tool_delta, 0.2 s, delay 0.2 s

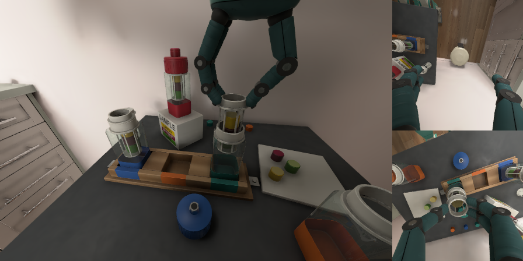R 57 61 191, -2 100 1, -91 -2 40, 31, tips 0 -24 145, 12 23 147, -12 24 147. L -399 -62 268, 0 100 1, -100 0 5, 126, tips 0 75 145, 12 -74 147, -12 -74 147. Base. Head 4 33. Camera 255, 0 55 84, 100 0 0

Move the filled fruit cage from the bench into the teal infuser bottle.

R500496534498500500485t500510497i500491497m500491497 L500500500 B500500500
